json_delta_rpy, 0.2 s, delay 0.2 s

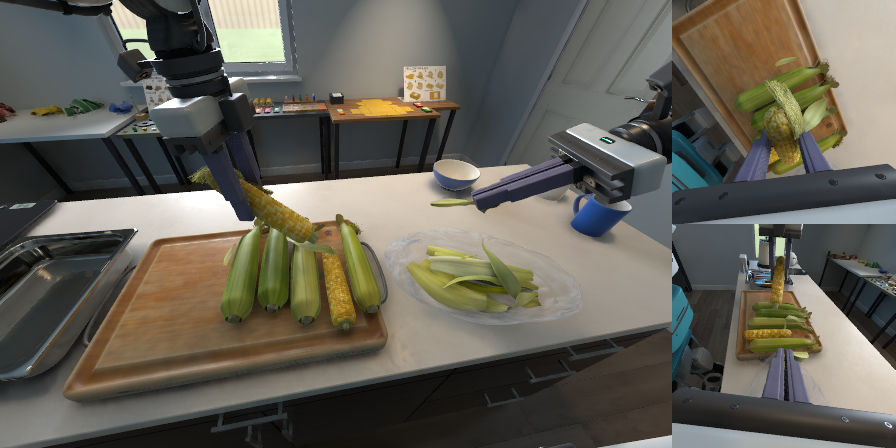R 409 -314 235, 26 81 -52, 95 -32 -2, 3. L 485 54 226, 2 -10 -99, 93 -36 5, 39. Base. Head -12 41. Camera 153 -17 452, 74 -16 -66, -21 -98 0

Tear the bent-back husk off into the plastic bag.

{"right": {"position": {"x": -4.2, "y": -28.1, "z": -15.6}, "rotation": {"roll": -3.3, "pitch": 1.2, "yaw": -1.7}, "grip": 0.00}, "left": {"grip": 0.00}}
